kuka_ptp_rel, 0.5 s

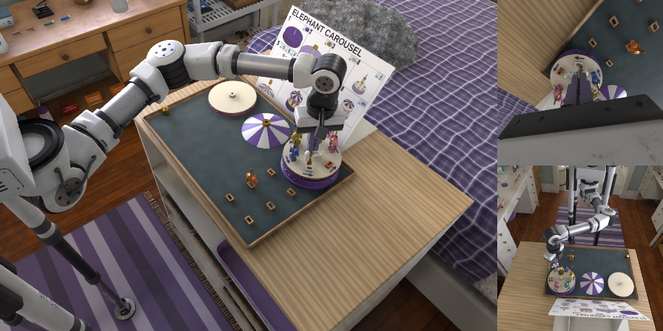R joints -29 99 85 80 82 97 64, 815 -118 174, 0 0 -100, -90 43 0, 3. Torso joints 681. Base. Camera 364 -550 858, 32 53 -79, 86 -51 0

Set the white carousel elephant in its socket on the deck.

PTP_REL {A1 0.39, A2 -1.11, A3 0.58, A4 -1.22, A5 0.96, A6 -0.68, A7 8.22}
GRIP(0.0)
